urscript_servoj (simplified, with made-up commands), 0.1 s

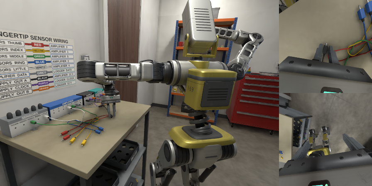R joints 151 47 -108 114 -42 101 -115, 290 -180 352, 0 0 -100, 0 -100 0, 110. L joints 75 99 -95 120 92 -87 -148, 219 423 19, -31 -6 -95, -21 98 0, 20. Torso joints 373. Base. Camera -596 425 388, 94 -20 -27, -20 -98 4
right: servoj([2.6396, 0.8275, -1.8797, 1.9916, -0.7274, 1.7552, -2.0090])
right: rq_move(0)
left: servoj([1.3134, 1.7312, -1.6666, 2.0905, 1.6032, -1.5173, -2.5804])
left: rq_move(209)
set_torso([0.373])
set_base([0.000, 0.000, 0.0000])

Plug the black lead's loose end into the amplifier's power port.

left: servoj([1.3106, 1.7041, -1.6658, 2.0599, 1.6047, -1.5128, -2.5842])
